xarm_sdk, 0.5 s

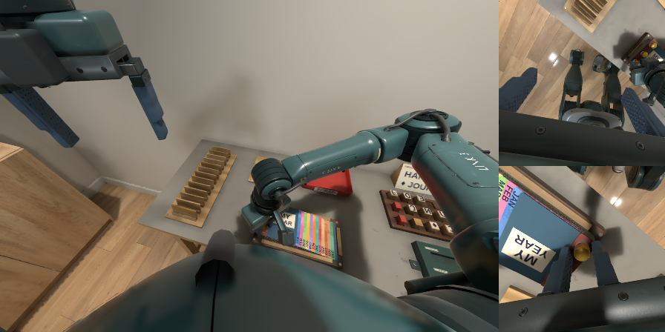R 296 -78 84, 0 0 -100, -43 90 0, 27. L 321 145 400, 0 0 -100, 0 -100 0, 110. Base. Head -8 47. Camera 109 -11 533, 68 -10 -73, -14 -99 0
right.set_servo_cartesian([295.8, -77.7, 83.6, 179.9, -0.1, -154.6])
right.set_gripper_position(208)
left.set_servo_cartesian([321.4, 144.8, 399.5, 179.9, 0.0, 0.1])
left.set_gripper_position(850)
base.move(0.0, 0.0, 0.0)
head.move(-8.0, 46.6)

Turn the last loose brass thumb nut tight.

right.set_servo_cartesian([295.8, -78.2, 83.4, 179.9, 0.0, -98.1])
right.set_gripper_position(100)
base.move(0.0, 0.1, 0.0)
